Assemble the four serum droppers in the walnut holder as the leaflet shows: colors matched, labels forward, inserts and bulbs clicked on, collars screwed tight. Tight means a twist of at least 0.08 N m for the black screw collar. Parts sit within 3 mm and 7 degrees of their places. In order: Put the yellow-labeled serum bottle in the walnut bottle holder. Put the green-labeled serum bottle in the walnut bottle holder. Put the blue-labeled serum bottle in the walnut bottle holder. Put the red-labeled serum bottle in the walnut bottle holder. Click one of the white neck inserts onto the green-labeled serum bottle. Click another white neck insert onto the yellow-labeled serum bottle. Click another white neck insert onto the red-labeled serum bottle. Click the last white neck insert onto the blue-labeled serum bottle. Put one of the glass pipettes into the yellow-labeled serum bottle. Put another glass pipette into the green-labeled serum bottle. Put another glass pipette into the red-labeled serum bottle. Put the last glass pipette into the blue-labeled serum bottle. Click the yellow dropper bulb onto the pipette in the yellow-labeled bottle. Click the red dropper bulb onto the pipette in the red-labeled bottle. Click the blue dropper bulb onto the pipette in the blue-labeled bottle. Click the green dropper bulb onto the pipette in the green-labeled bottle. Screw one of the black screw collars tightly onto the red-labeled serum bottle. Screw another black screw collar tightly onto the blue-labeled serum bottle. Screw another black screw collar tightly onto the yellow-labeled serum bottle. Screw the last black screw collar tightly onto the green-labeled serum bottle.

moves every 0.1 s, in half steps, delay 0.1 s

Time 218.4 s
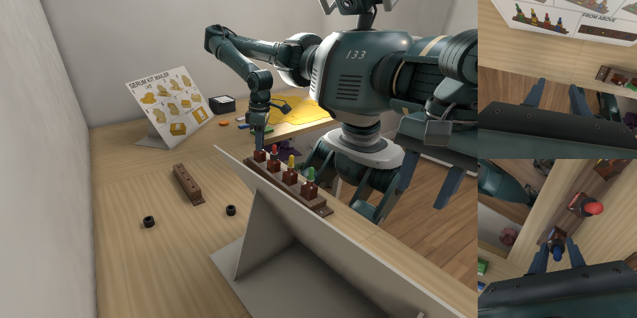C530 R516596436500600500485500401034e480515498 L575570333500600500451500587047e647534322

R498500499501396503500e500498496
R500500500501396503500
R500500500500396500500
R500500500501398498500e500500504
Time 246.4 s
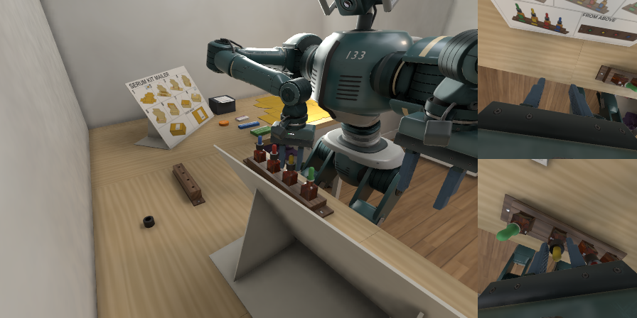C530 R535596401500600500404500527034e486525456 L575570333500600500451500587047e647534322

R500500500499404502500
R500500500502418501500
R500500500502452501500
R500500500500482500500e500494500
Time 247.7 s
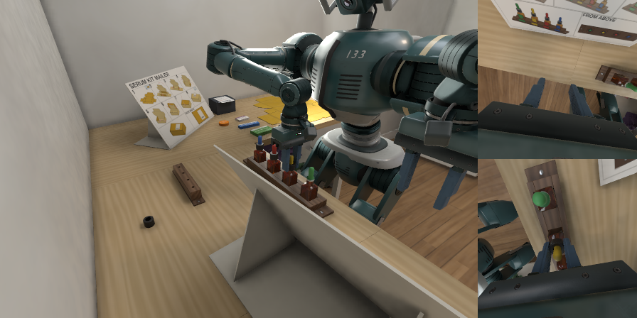C530 R535596401500600500413500451024e486526456 L575570333500600500451500587047e647533322

R500500500500590500500
R500500500500598500500
R498500499498604499500e502490501
R498500499498604499500
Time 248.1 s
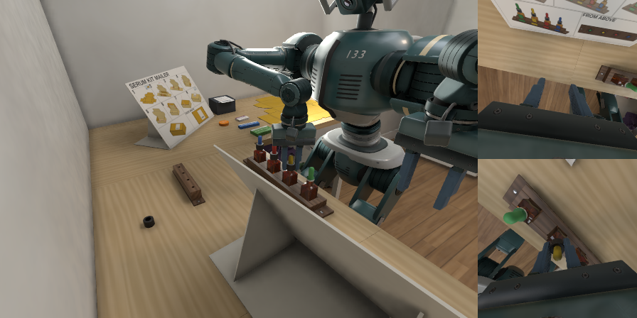C530 R536596401500600500401500512024e486526456 L575570333500600500451500587047e647533322

R498500499500604500500
R500500500500604500500
R500500500499604502500
R500500500499604502500
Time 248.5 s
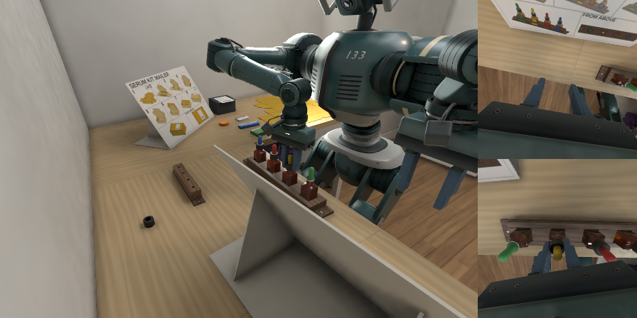C530 R535596401500600500438500578024e486524456 L575570333500600500451500587047e647534322

R498500499498604499500e503488499
R498500499498604499500
R498500499500604500500
R498500499499604502500
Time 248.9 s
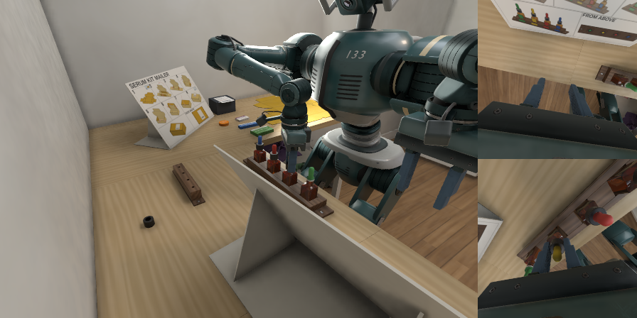C530 R536596402500600500511500599024e487522456 L575570333500600500451500587047e647533322

R498500499499604502500
R498500499499604502500
R498500499500604500500e503488499
R498500499499604502500
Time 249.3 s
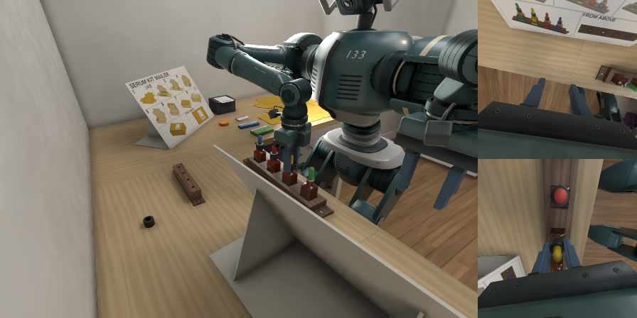C530 R536597401500600501578499563024e487521455 L575570333500600500451500587047e647534322

R498500499499604502500
R498500499499602502500
R498500499499604502500
R500500500499604502500e507482497
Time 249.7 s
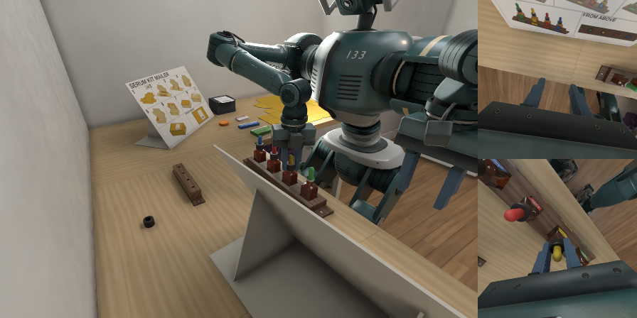C530 R535597401501600501600500491024e487519455 L575570333500600500451500587047e647534322

R500500500500604500500
R500500500500604500500
R500500500500604500500
R500500500500604500500
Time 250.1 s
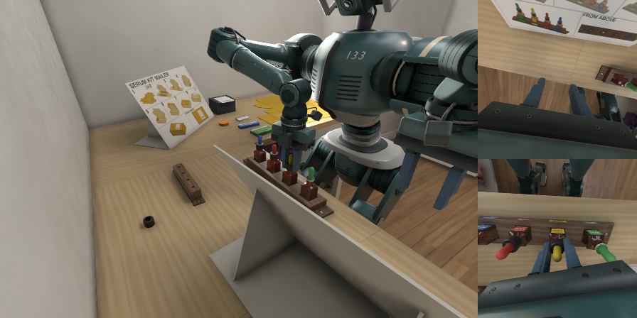C530 R535597401500600500564500423024e488517455 L575570333500600500451500587047e647534322

R500500500500604500500
R501500498500602500500e507480497
R501500498500594500500
R501500498498582499510
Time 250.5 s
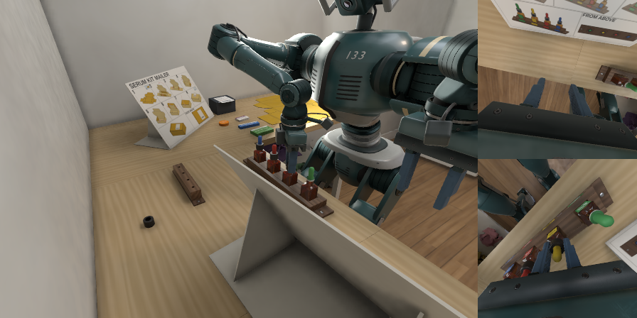C530 R535597401500600501492501400024e490514454 L575570333500600500451500587047e647534322

R500498500498550499500
hold
R500500500500502500500
hold
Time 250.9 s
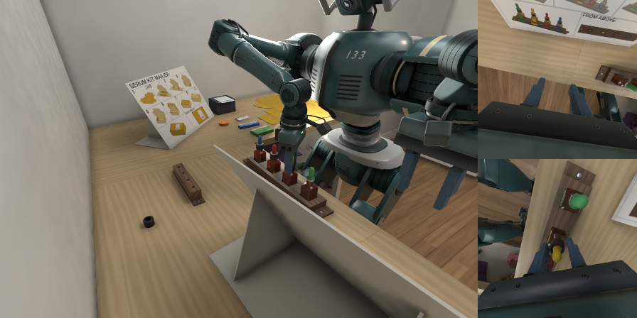C530 R535597401501600500455500411034e490512454 L575570333500600500451500587047e647534322

hold
R500500500500466500500
R500500500500430500500
R500500500501408503500
R500500500499400502500
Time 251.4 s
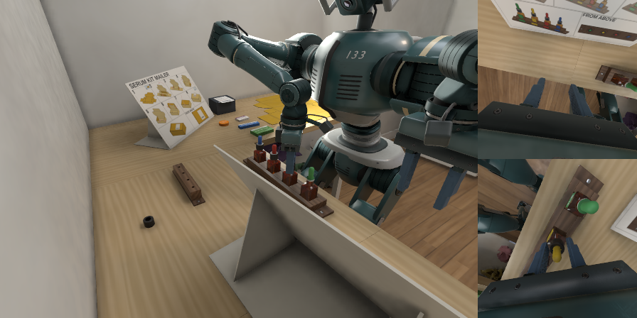C530 R535597401501600500479500402034e490513454 L575570333500600500451500587047e647534322

R500500500500398500500
R499502502502396501500
R500500500500396500500
R500500500500396500500
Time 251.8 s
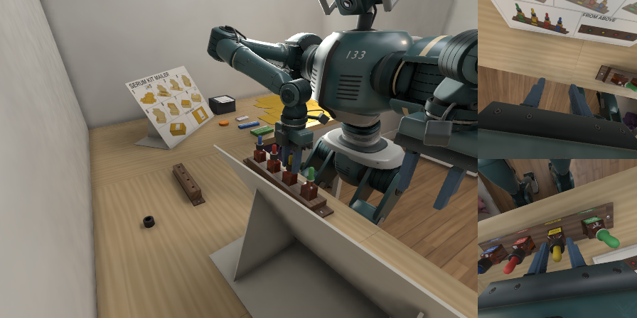C530 R535597401500600500543500410034e488517455 L575570333500600500451500587047e647534322

R500500500499396502500e500502500
R500500500499398502500
R500500500502396501500
R500500500502396501500
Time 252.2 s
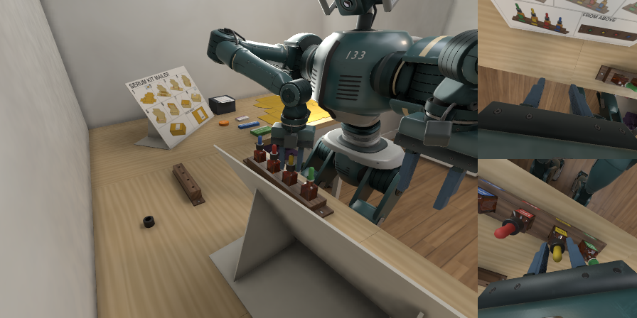C530 R535597401500600500597500475034e488518455 L575570333500600500451500587047e647534322

R500500500500396500500
R500500500500396500500
R500500500500396500500
R500500500500398500500
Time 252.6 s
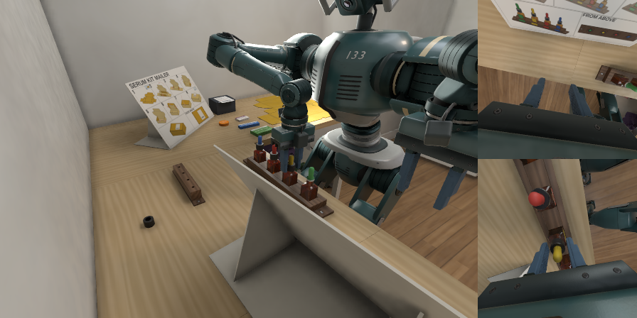C530 R535597401500600500586500551034e487521455 L575570333500600500451500587047e647534322

R500500500500398500500
R500502500502396501500e501500498
R499502502502396501500
R500500500500396500500
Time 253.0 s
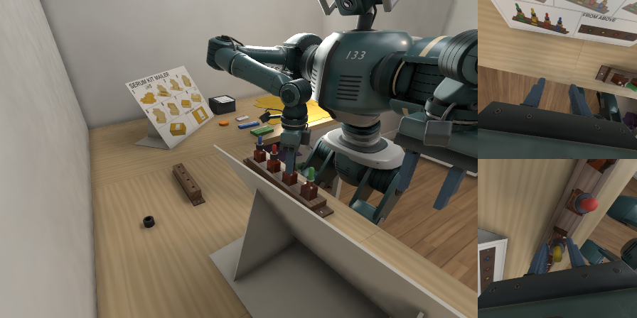C530 R536597401500600500526500597034e487522455 L575570333500600500451500587047e647534322

R500500500500396500500
R498500499500396500500
R500500500500396500500
R500500500500396500500
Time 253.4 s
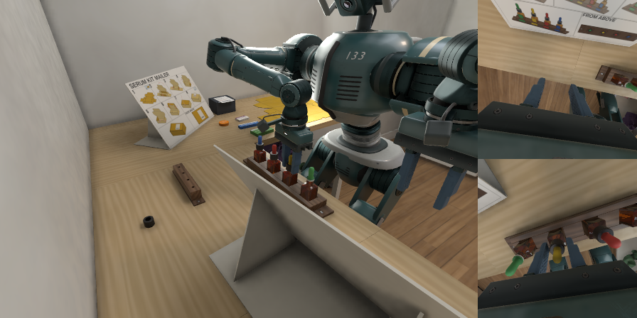C530 R535597401500600500451500587034e486524456 L575570333500600500451500587047e647534322

R500500500500398500500e500498500
R500500500499398502500
R500500500501396503500
R500500500502398501500
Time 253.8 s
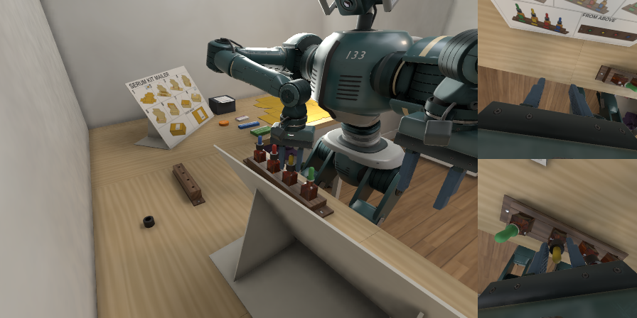C530 R535597401500600499404500528034e486525456 L575570333500600500451500587047e647534322

R500500500500404500500
R500500500500418500500
R500500500500452500500
R500500500500482500500
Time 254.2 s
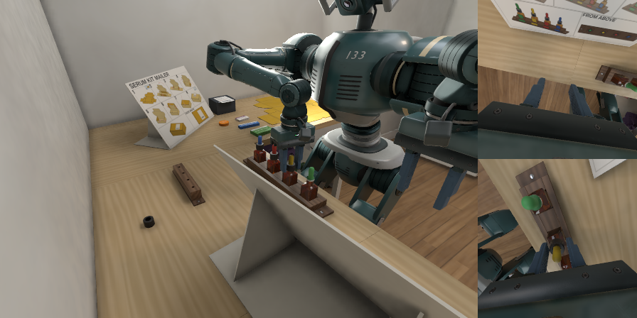C530 R535597401500600500409500459034e486526456 L575570333500600500451500587047e647534322

hold
R500500500500500500480
hold
hold
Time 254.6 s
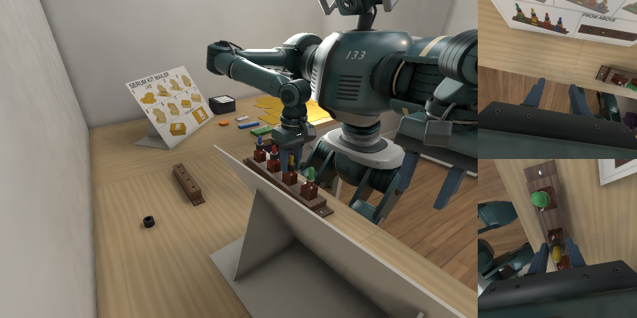C530 R535597401500600500412500452034e486526456 L575570333500600500451500587047e647534322

hold
hold
hold
R500500500500534500500
R500500500500570500500
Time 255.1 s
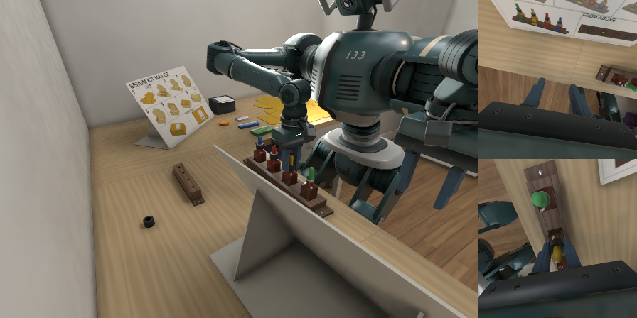C530 R535597401500600500412500452025e486526456 L575570333500600500451500587047e647534322

R500500500500590500500
R500500500500596500500e500492500
R500500500500600500500
R498500499500600500500
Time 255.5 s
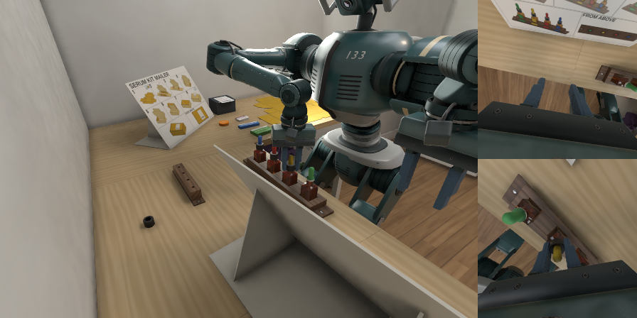C530 R536597401500600500401500511025e486526456 L575570333500600500451500587047e647534322

R498500499500600500500
R498500499497602501500e503490499
R498500499497602501500
R498500499500602500500
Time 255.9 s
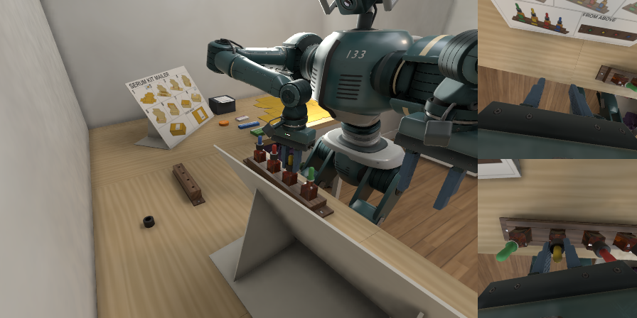C530 R536597401500600500435500576025e486524456 L575570333500600500451500587047e647533322

R498500499500602500500
R500500500497600501500
R500500500497600501500e503488499
R498500499500602500500
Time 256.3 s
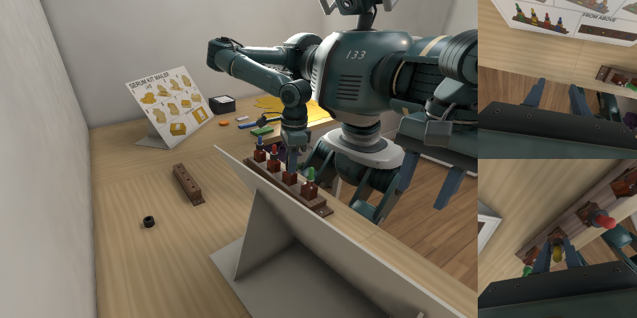C530 R536597401500600500506500600025e486524456 L575570333500600500451500587047e647534322

R499500497500602500500
R499500497497600501500
R499502497497594501500
R498502499499582502500
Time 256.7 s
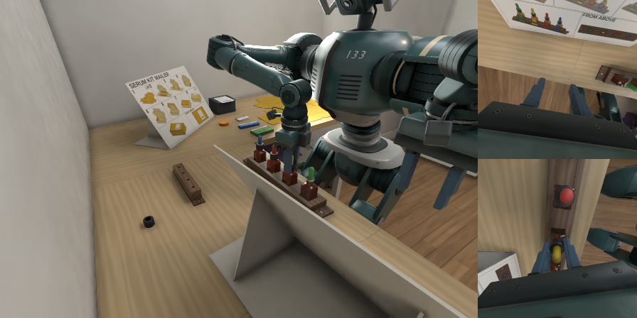C530 R536597401500600501572499570025e487522455 L575570333500600500451500587047e647534322

R498500499499550502500
R498500499499520502500
hold
hold
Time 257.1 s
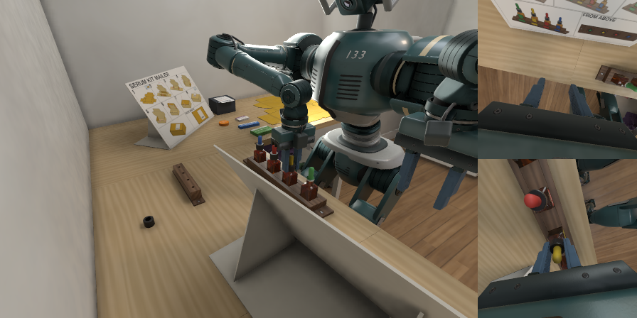C530 R536597402500600501593500537024e487521455 L575570333500600500451500587047e647534322

R498500499498500499513
hold
hold
hold
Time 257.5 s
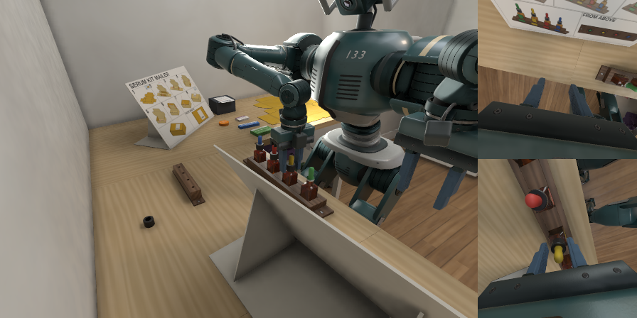C530 R535597401501600500593500537037e487522456 L575570333500600500451500587047e647534322

hold
hold
R500478500500500500506e503482502
R500452500e506466506
R500432500502498501500e505460510
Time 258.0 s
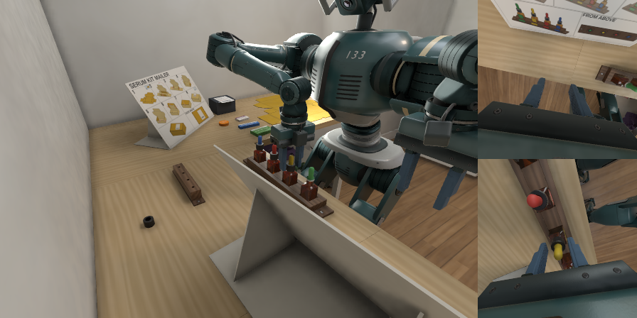C530 R535596401500600500593500537039e487520456 L575570333500600500451500587047e647534322

R497426501502494501500
R482438496503486502500
R466458491506478501500
R446478485510472504500
